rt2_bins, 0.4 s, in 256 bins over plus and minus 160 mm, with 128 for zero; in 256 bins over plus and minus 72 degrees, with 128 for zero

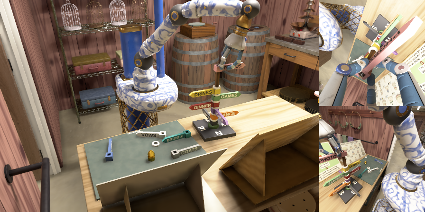R 468 254 349, -16 -25 -95, 99 -6 -15, 24, tips 0 -16 150, 13 9 147, -26 13 146. Base. Camera 1335 -412 731, -82 32 -48, 38 92 -4

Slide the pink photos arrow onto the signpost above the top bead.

0 128 128 87 128 128 128 238 128 128 128 128 128 128 128 128 128 128 128 128
